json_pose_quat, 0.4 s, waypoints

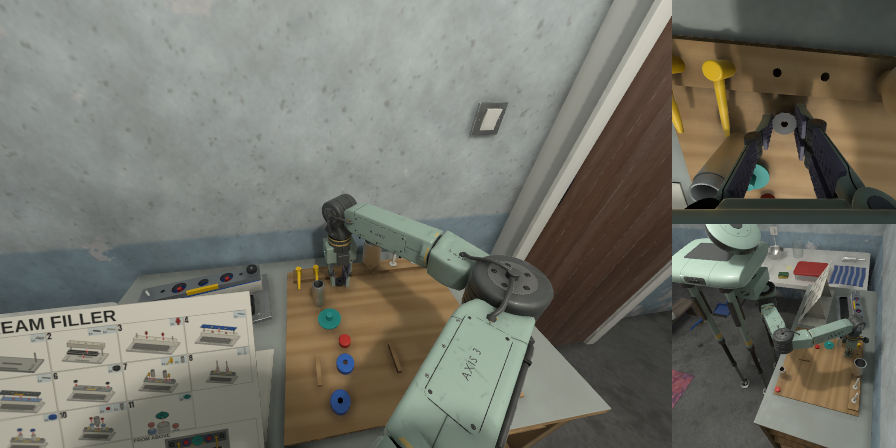R 739 -98 822, 0 0 -100, 9 -100 0, 27. Base. Head -9 34. Camera 244 -13 1361, 82 -12 -55, -15 -99 0
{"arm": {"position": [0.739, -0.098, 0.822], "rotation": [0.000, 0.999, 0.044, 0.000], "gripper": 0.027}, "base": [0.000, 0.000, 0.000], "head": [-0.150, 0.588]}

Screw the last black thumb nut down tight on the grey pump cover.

{"arm": {"position": [0.739, -0.099, 0.923], "gripper": 0.019}}
